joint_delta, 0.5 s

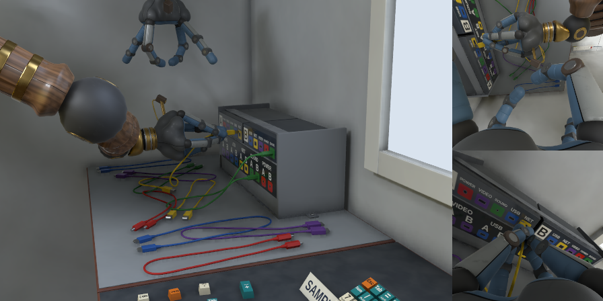R joints 9 61 -107 88 -33 -86 -151, 801 156 965, 100 5 3, 6 -98 -21, 0, tips 0 3 177, -7 15 175, -19 -1 172, -5 -15 176. L joints -54 93 80 103 -96 -99 -10, 674 207 1139, 0 0 -100, -76 -65 0, 23, tips 0 21 163, 146 0 157, 0 -21 162, -146 0 158. Torso joints 345. Base. Camera 460 -1056 1209, 27 93 -23, 96 -29 -3

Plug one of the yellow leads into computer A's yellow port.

R498502503487502510504500t500515490i477485484m519481487r524515483 L501500501497501500501500t500500500i500500500m500500500r500500500 B500500500
